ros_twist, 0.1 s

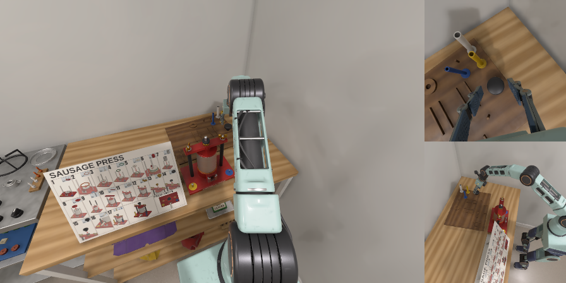R 722 -285 84, 32 -11 -94, -32 -95 0, 68. Base. Camera -4 106 709, 67 -25 -70, -36 -93 0

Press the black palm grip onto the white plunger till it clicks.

twist: {linear: {x: 0.003, y: 0.009, z: -0.081}, angular: {x: 0.00, y: 0.00, z: 0.00}}
gripper: {position: 0.068}
cmd_vel: {linear: {x: 0.000, y: 0.000}, angular: {z: 0.00}}
